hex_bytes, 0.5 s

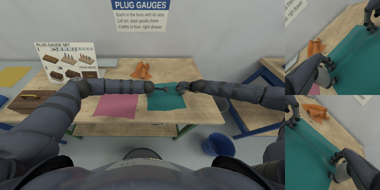R 278 578 438, 0 100 2, -17 -2 99, 23, tips 15 29 124, 24 67 126, 6 67 125, -10 40 65, -21 39 59. L 56 578 429, 0 100 1, -11 1 -99, 24, tips 15 -27 124, 24 -67 125, 6 -67 125, -10 -40 66, -21 -39 60. Base. Head 0 54. Camera 1493, 0 81 58, 100 0 0

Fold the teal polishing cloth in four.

804805802800800800DD880183F7F58017DB7F48007E77F48008057C980780F7C7803804804800800800E648047CE7F37FB81C7FD8008297F28017FB7DD8047F87E6800800800800800
